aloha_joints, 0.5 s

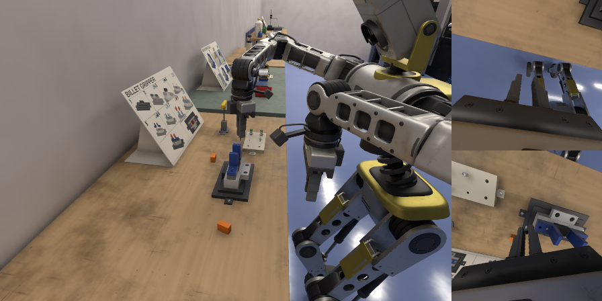R joints 109 34 -105 103 -76 83 -133, 428 -118 130, 0 -1 -100, -34 94 -1, 9. L joints 120 68 -106 138 -74 90 59, 289 229 152, 0 0 -100, -17 -99 0, 21. Torso joints 381. Base. Camera 466 697 507, 1 -88 -48, -100 -2 0
[2.093, 1.181, -1.846, 2.406, -1.285, 1.570, 1.029, 0.19, 1.899, 0.586, -1.839, 1.801, -1.326, 1.440, -2.323, 0.08, 0.381, 0.000, 0.000, 0.000]

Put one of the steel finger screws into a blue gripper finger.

[2.094, 1.182, -1.844, 2.406, -1.283, 1.571, 1.029, 0.19, 1.847, 0.473, -1.837, 1.714, -1.342, 1.406, -2.568, 0.00, 0.380, 0.000, 0.000, 0.000]
